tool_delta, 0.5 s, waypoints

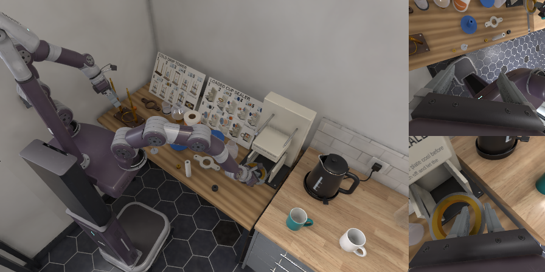R 269 1205 711, 65 72 26, 37 0 -93, 34. L -438 915 983, 41 90 -13, 38 -30 -87, 94. Base. Camera 1352, -1 77 64, 100 1 0

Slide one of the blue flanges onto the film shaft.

R541501441 L500500500 B500500500
